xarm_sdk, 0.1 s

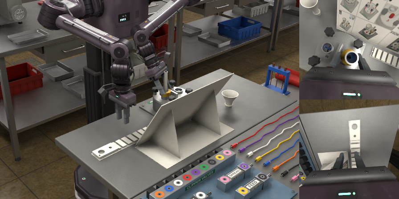R 494 -333 154, 1 0 -100, -100 -1 -1, 34. L 382 5 122, 47 17 -86, 33 -95 0, 52. Base. Camera 1596 -1193 1013, -65 59 -49, 67 75 1
right.set_servo_cartesian([494.1, -333.5, 153.8, -179.5, 0.0, -89.3])
right.set_gripper_position(259)
left.set_servo_cartesian([381.5, 5.2, 122.3, -179.7, -30.1, 18.9])
left.set_gripper_position(401)
base.move(0.0, 0.0, 0.0)

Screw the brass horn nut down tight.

right.set_servo_cartesian([494.5, -333.5, 153.3, -179.6, 0.0, -89.3])
left.set_servo_cartesian([382.1, 4.8, 121.8, -180.2, -30.0, -3.9])
left.set_gripper_position(323)
